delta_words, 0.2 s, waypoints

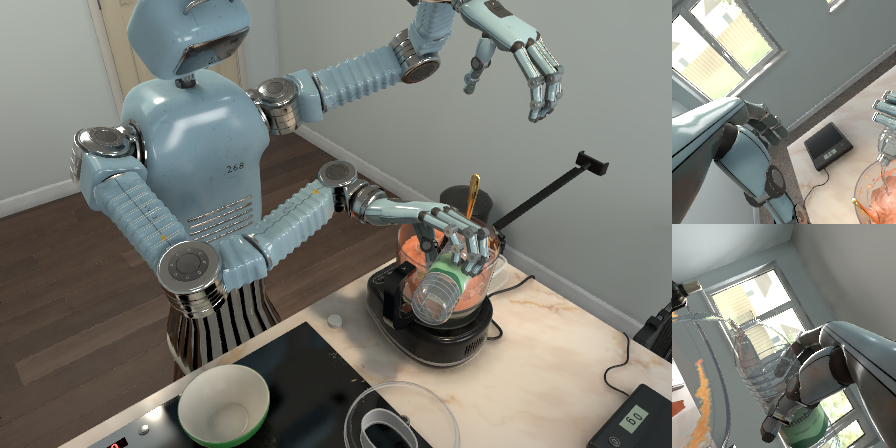R 182 521 582, 24 71 -66, 75 -57 -34, 58, tips 16 48 128, 25 122 127, 7 123 128, -11 123 122, -28 118 106. L 270 325 779, 0 100 0, -63 0 78, 108, tips 16 -23 126, 25 -155 127, 6 -155 127, -11 -156 122, -28 -156 103. Camera 1712, 0 60 80, 100 0 0

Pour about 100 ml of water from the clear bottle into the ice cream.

R left 1 down 5 near 1 tipaway 6 tipright 3 close 15t500511500i500489499m500493499r500498500l500500500 L right 0
